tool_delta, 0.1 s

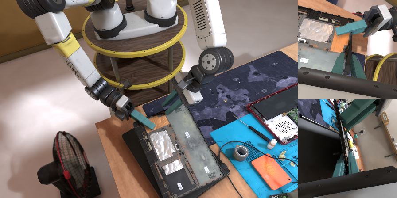R -47 669 431, 79 25 -57, 9 -96 -28, 8. L 16 636 490, -53 84 5, -37 -28 88, 20. Camera 781, -6 76 64, 100 8 0

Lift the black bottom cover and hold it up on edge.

R500501500499500500492 L493500467506506505540
